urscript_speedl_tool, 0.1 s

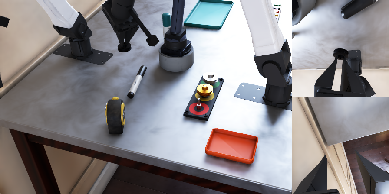R -411 453 697, -1 100 6, 89 3 -46, 75. L -104 508 931, -27 86 43, -85 0 -53, 15. Camera 1423, -5 61 79, 100 8 0

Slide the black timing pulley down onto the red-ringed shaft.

speedl(in_tool([0.000, 0.000, 0.000, 0.00, 0.00, 0.00]), a=5) # right
rq_move(0) # right
speedl(in_tool([0.076, -0.003, -0.071, -0.02, 0.00, -0.11]), a=5) # left
rq_move(212) # left
